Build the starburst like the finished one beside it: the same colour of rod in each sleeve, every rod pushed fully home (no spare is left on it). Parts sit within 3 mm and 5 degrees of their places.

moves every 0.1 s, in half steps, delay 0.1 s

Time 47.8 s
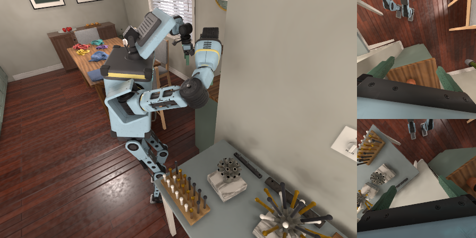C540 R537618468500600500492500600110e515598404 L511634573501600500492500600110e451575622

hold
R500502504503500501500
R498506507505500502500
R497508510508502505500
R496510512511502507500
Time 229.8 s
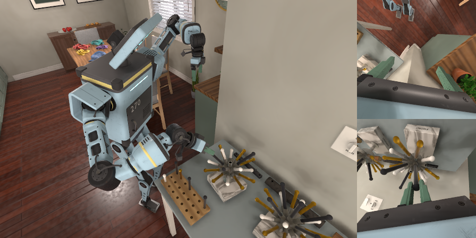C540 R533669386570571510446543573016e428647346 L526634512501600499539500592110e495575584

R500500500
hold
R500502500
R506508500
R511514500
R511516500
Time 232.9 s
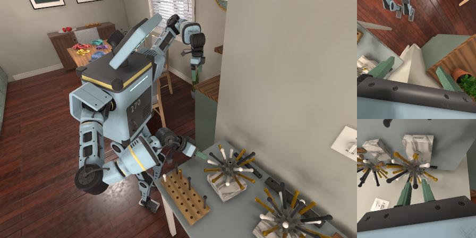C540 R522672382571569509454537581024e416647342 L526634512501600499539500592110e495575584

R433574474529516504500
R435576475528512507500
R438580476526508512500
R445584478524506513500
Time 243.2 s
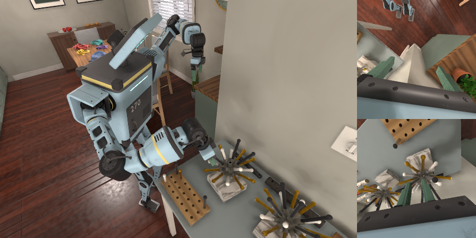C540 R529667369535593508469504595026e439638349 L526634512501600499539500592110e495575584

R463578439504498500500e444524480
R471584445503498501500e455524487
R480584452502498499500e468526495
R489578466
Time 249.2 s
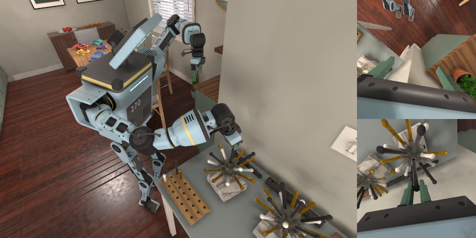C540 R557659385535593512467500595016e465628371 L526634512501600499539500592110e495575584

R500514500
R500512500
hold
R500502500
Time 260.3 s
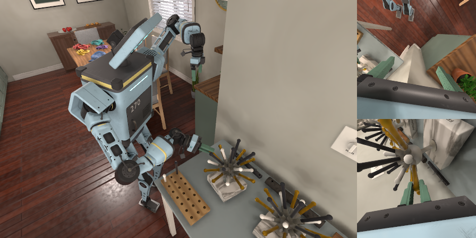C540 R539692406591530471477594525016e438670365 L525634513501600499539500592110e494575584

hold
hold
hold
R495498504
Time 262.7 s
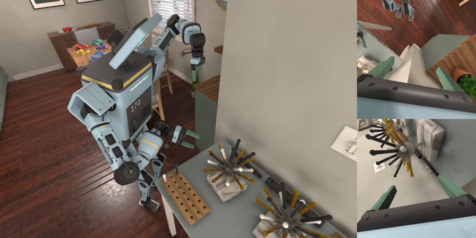C540 R518689422591530471477594524110e435677369 L526634512501600499539500592110e495575584

done
